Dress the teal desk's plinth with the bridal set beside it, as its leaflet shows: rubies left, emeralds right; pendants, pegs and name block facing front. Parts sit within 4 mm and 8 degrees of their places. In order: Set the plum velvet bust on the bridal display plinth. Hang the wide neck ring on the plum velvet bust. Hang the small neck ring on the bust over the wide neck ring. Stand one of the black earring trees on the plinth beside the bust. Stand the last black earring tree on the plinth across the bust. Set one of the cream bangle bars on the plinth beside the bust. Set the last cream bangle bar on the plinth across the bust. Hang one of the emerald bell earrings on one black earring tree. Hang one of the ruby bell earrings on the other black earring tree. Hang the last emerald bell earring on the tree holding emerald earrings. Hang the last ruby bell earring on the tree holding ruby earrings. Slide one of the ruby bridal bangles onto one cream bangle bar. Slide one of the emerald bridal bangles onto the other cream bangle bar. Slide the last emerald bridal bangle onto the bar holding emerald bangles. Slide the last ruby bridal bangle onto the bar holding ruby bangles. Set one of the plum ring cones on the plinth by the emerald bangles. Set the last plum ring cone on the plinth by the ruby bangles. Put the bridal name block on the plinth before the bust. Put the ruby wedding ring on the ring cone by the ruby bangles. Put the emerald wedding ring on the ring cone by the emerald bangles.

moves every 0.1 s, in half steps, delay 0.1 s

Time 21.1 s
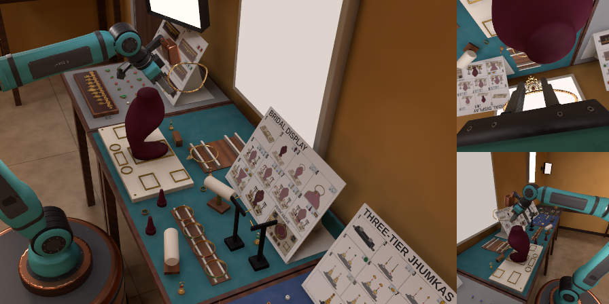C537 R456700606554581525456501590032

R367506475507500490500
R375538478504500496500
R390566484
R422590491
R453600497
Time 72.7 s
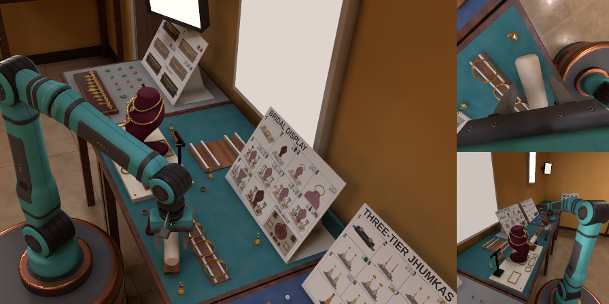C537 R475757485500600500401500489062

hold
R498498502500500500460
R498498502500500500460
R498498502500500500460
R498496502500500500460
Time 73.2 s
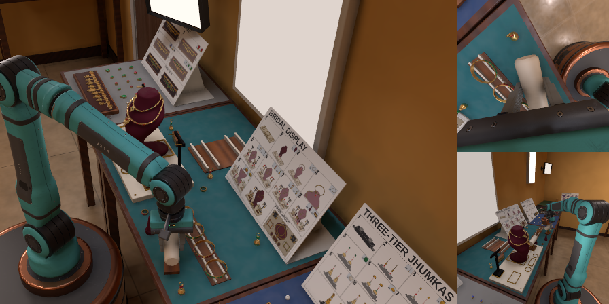C537 R475757485500600500401500489038

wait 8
R498480502
R495464506
R490438519500498500500
R479420540500496498500
R461414572500494498500
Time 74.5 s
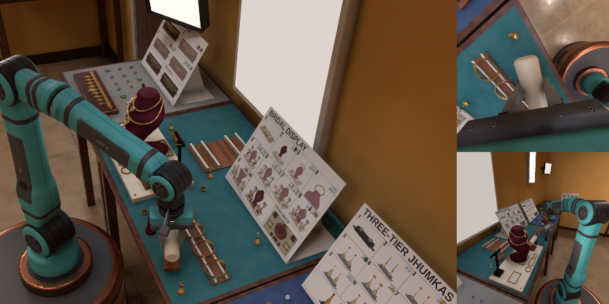C537 R474751486500600500401500488039

R446420596500492500500
R434432616500492500500
R430442623500492500500
R427452626500492500500
R426458627500492500500
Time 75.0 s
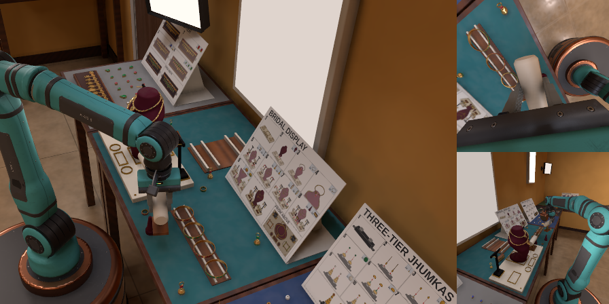C537 R462736509500600500402500483039

R426462629502492500500
R425466630502492500500
R424470629502492500500
R424474629502492500500
R427478627502492500500
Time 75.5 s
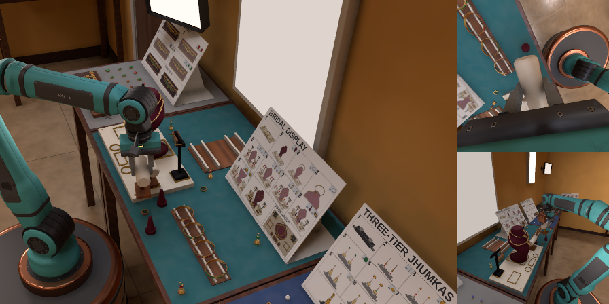C537 R446728537500600499403500477039

R431480623502492500500
R435486615502492500500
R440488608502492501500
R443490605
R447492601502494501500
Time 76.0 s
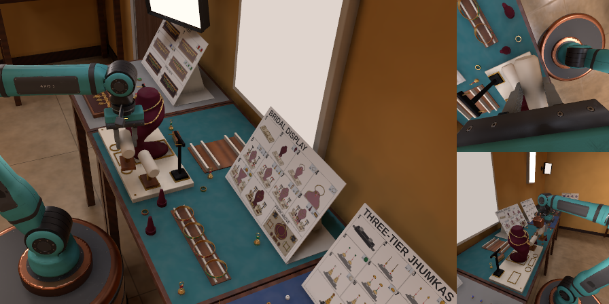C537 R431725563500600499404500471039

R449494599502494501500
R451498598502492501500
R453502598
R454502599502494501500
R457506599504494501500
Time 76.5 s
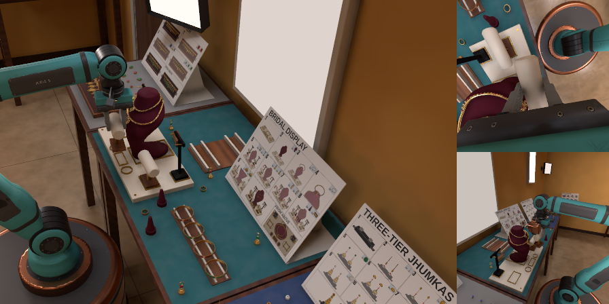C537 R420725584500600499406500467039

R460508602504492501500
R462514605502494501500
R461520614502494501500
R463528623502494501500
R472540631502492501500
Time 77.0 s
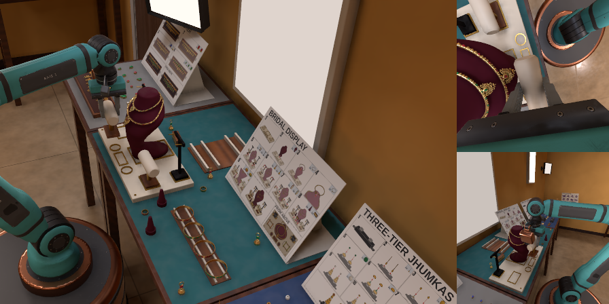C537 R412728607501600499407500463039

R484554634502492501500
R502568624502492501500
R518576608502492501500
R527570580
R530556554500496500500
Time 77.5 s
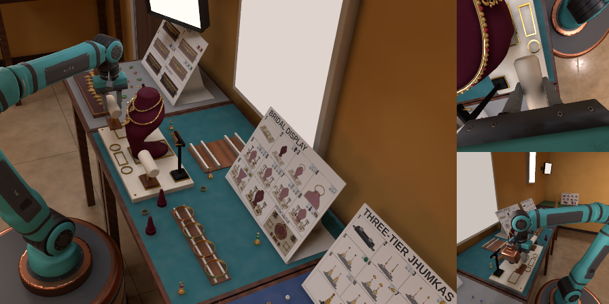C537 R411741633500600500410500457039

R520534527
R510516511
hold
hold
hold
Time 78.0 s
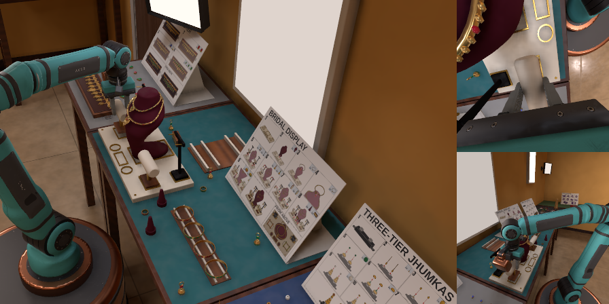C537 R414748639500600500410500456039

hold
R501498498
hold
hold
R499498497
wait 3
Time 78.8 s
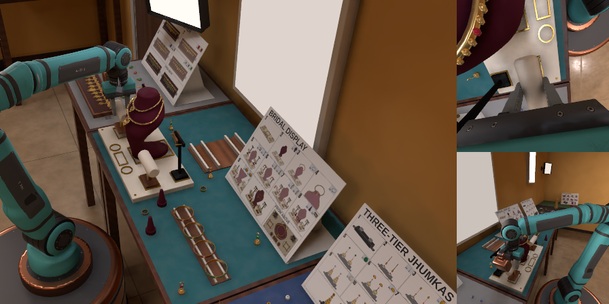C537 R415748638500600500410500456039

R496500498
R496506498
R496512498
R496514498
R496514498
R498512499
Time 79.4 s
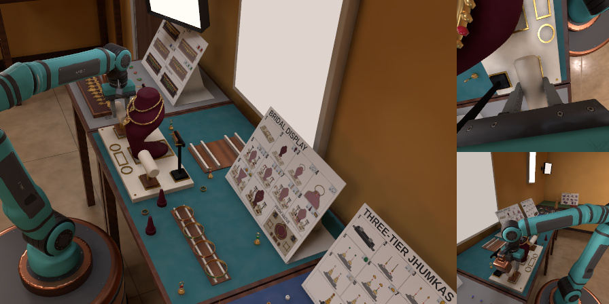C537 R414751638500600500410500456039

hold
hold
hold
R498500499501500498515
hold
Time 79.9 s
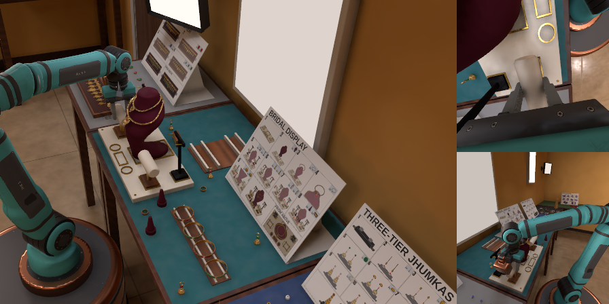C537 R414752638501600500410501456040

hold
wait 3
R499482497
R498462499
R502434501
R505414507500498500500
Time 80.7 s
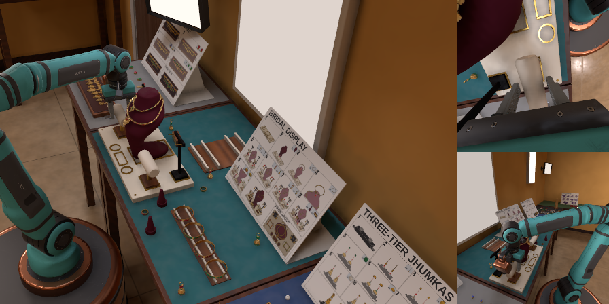C537 R414749638501600500410501456054

R523394520500492500500
R541386534500488500500
R563388543499482502500
R580398545499480502482
R602422544500476500500
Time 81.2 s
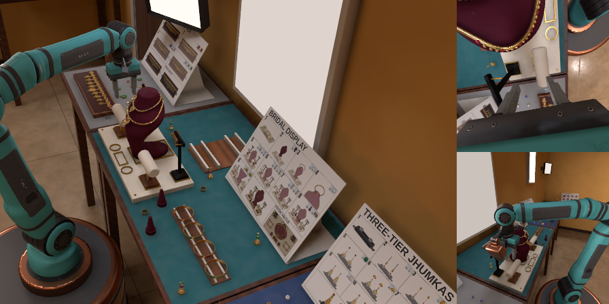C537 R423726644501600500414501449054

R618452542500474500500
R625496535498472499500
R624534526498470499500
R613572518498470499500
R597596510500470500500
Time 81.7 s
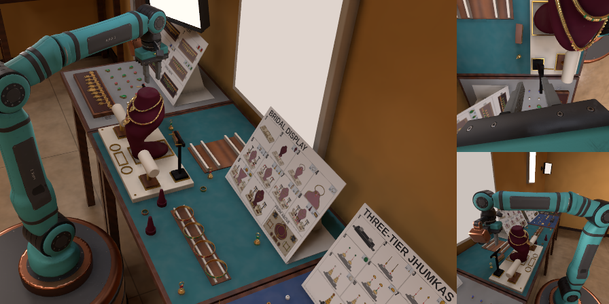C537 R448722652500600500426500433036

R574616504500470500500
R551628501501474499500
R524628500500482497500
R504620499500490497500
R492594499
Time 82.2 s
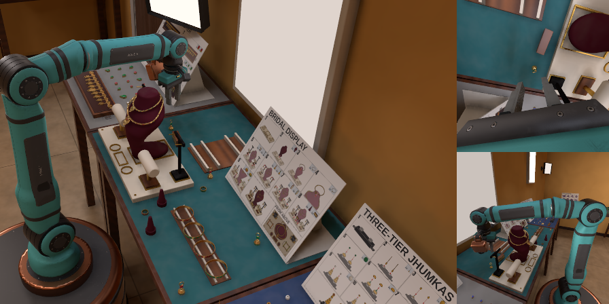C537 R462748654500600500440500420036

R489566498
R492532499
hold
hold
R499498498
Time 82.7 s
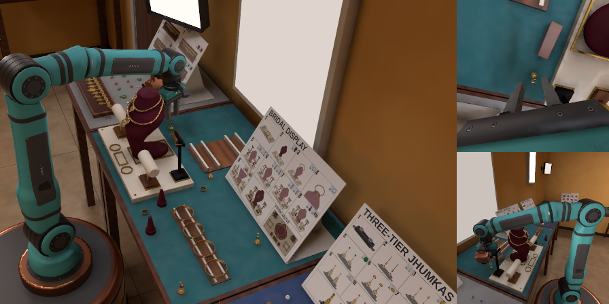C537 R460759654500600500441500419036

hold
R498502497
R498516497500504500500
R496536498500508500500
R498558497500508500500
R498568497
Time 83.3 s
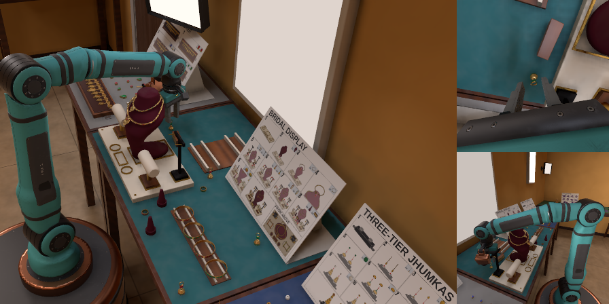C537 R460765654500600500438500421036

R498558497
R499540498
R499520498
hold
hold
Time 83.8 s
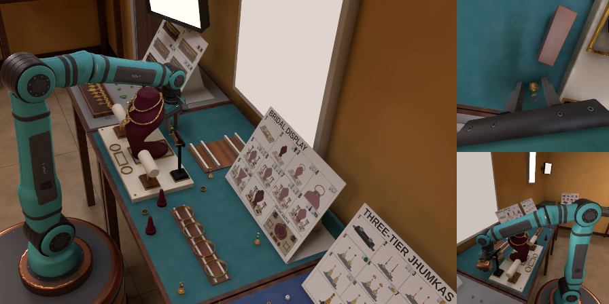C537 R460774654500600500438500422036

hold
R499496498500500500464
hold
hold
hold
hold
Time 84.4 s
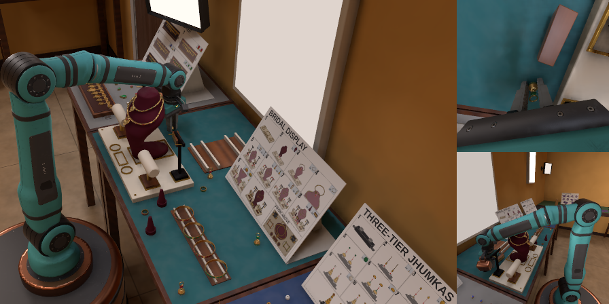C537 R460774654500600500438500422019

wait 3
R498496497
hold
hold
R499482498
R500464497500502500500
R509434493500510500500
R523410484500520500500
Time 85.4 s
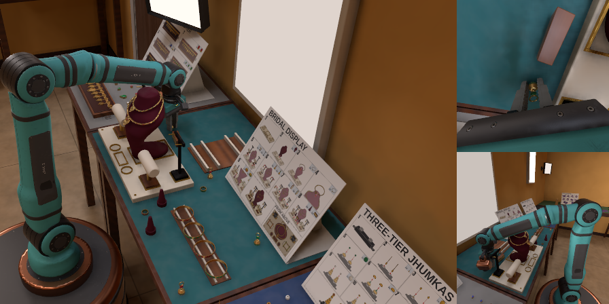C537 R460770653500600500437500422019

R537386472500532500500
R544372459498544501500
R542368445499552501500
R536368433499558501500
R526374419499562502500
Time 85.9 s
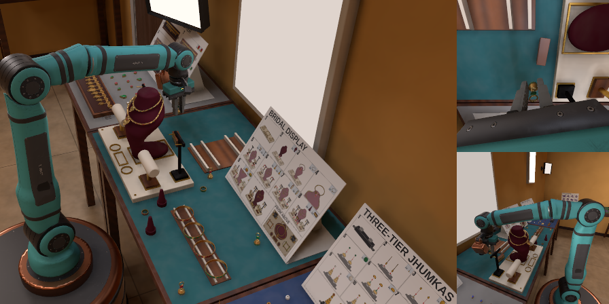C537 R469745646499600500418499443019

R518380407499566502500
R508392393496570503500
R501404383497574503500
R489420371497576503500
R480434366500578502500
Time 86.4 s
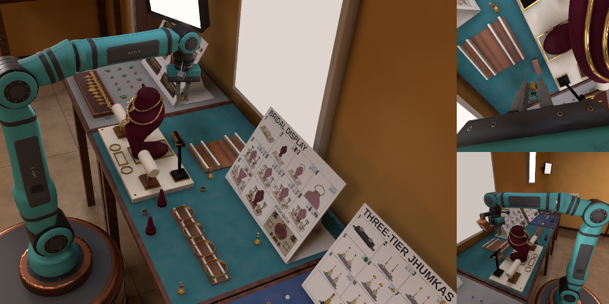C537 R472721624497600500400497493019

R472456362500578502500
R465474361498578502500
R460498361499578504500
R454518366499580503500
R454546377501580502500
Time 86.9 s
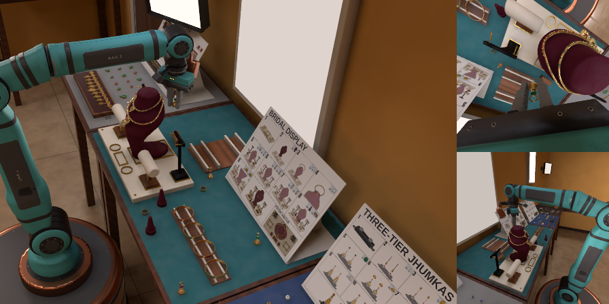C537 R465714594495600503414494550019

R456570395499578503500
R470592431500570503500
R484604470500560503500
R499590504500540500500
R505564519
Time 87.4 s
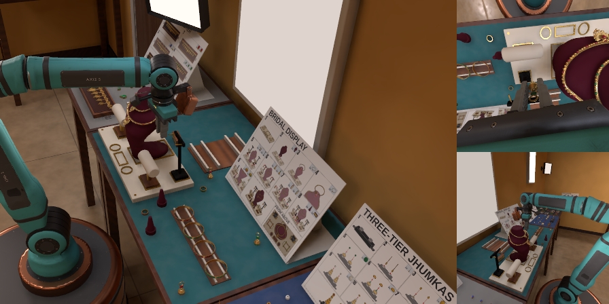C537 R459731578495600507452492587019

R504530518
R502512510
hold
hold
hold
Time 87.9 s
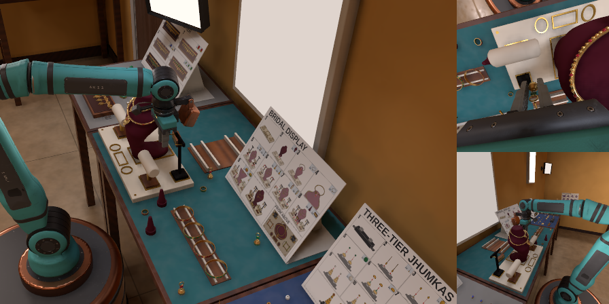C537 R460738580496600507456492590019

R507500504
R518502509
R524502514
R522502513
R517504511
R513506506
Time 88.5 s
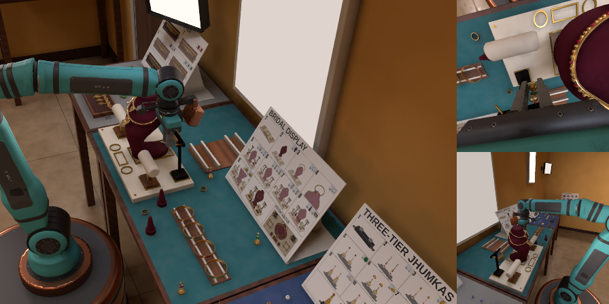C537 R464738582496600507456492590019

hold
R502502501
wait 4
R497498501
hold
hold
hold
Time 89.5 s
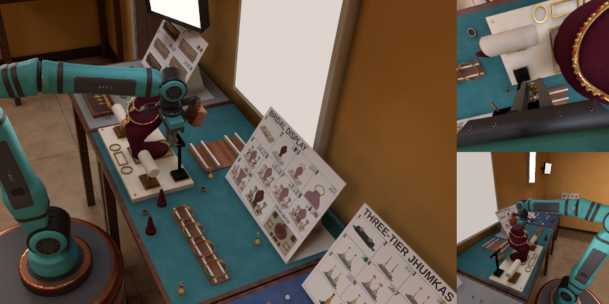C537 R465739583496600507456492590019

R497498501500498500510
R498498499500498500508
hold
hold
hold
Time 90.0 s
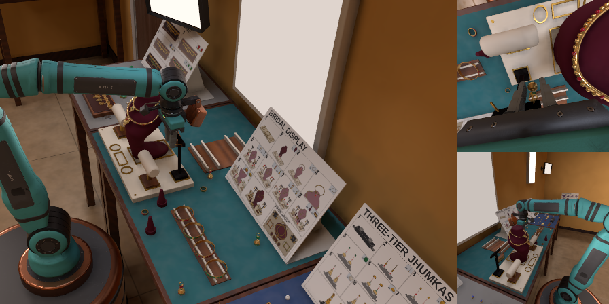C537 R465739583496600507455492589027

hold
R495482497
R491464496
R485440490
R482428487
R487434487500492500500
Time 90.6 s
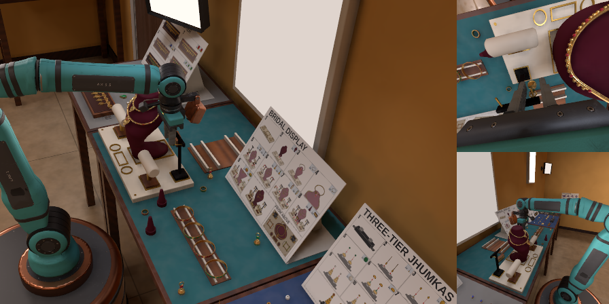C537 R464733582496600507455492589027

R498446490498482499500
R523460494498464499500
R548466497497448498500
R571478500497434498500
R586494502497426498509
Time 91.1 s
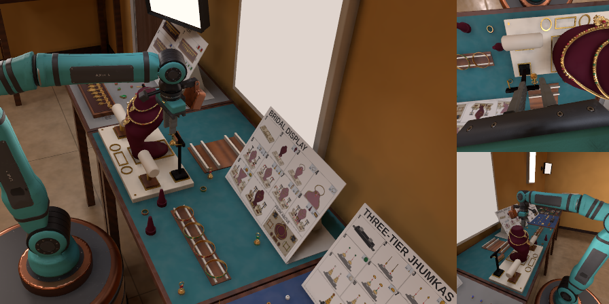C537 R468722580496600505436494576027

R592514504497424497500
R590532505497422497500
R585552506499422496500
R577568506500422496500
R569590503500424494500
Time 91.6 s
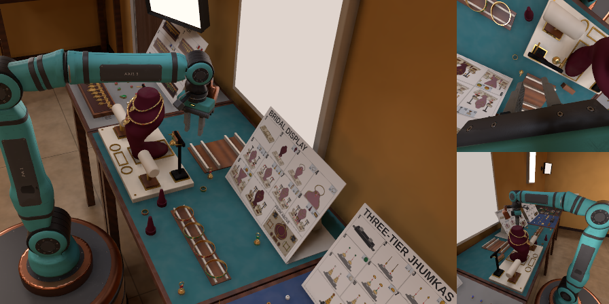C537 R488728582496600501404496528036

R558606503499424494500
R544618501499430494500
R530616502500438496500
R516596500501456496500
R508568500500470498500
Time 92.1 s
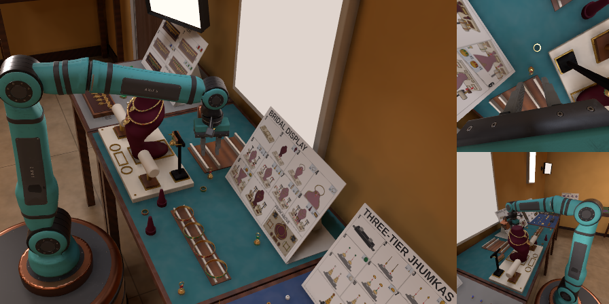C537 R499752582499600500403499474036

R502536501
hold
hold
hold
hold
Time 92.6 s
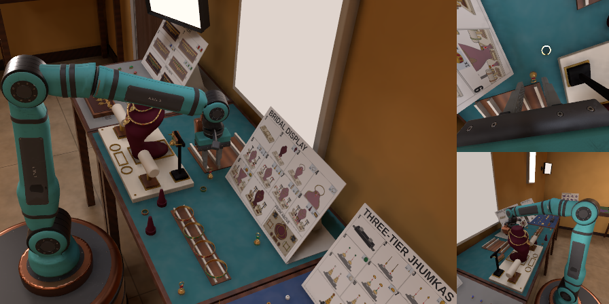C537 R500759582500600500406500466036

R500518500
R501538498
R501562498
R498566499
R498558499
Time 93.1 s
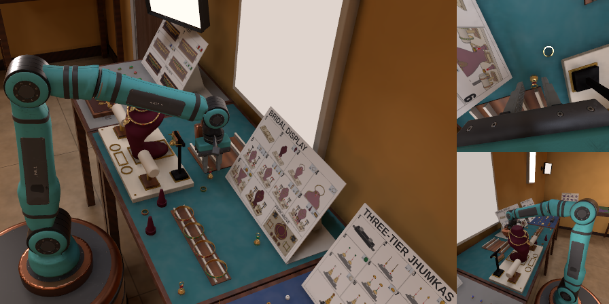C537 R500768582500600500406500466036

R498542499
R498522499
hold
hold
hold
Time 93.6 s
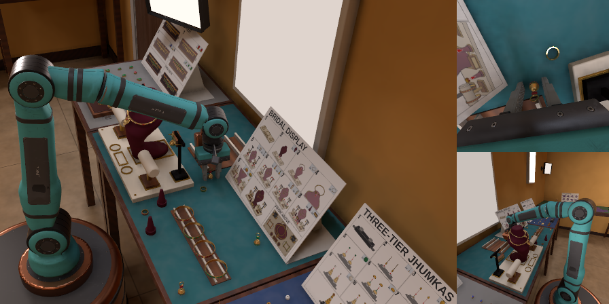C537 R500774582500600500406500466036

R498498499500502500464
hold
hold
hold
hold
hold
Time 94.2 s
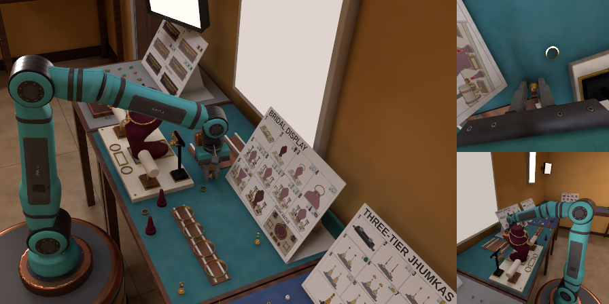C537 R500774582500600500406500467019

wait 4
R498484499
R497466501
R492440510501504498500
R483418524501510498500
R471398541501520498500
